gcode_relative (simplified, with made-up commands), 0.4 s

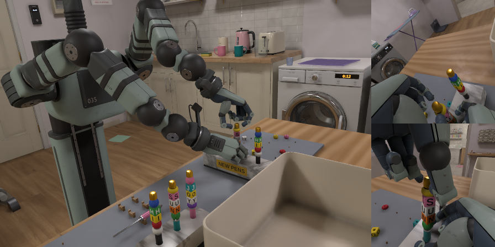R 605 106 66, -6 74 -67, 100 8 1, 18, tips 13 18 104, 13 61 105, 5 37 62, -8 34 55. L 607 107 139, 21 -14 -97, -53 -85 0, 16, tips 14 -19 91, 14 -59 92, 5 -37 62, -8 -34 55. Base. Camera 1003 -509 410, -65 69 -32, 74 67 -8

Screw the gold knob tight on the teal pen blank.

T1 G91 G1 X0.1 Y-0.6 Z0.0 A0.0 B0.0 C0.0 S17.8
T2 G91 G1 X2.2 Y-0.8 Z1.2 A0.1 B0.2 C-24.9 S16.1
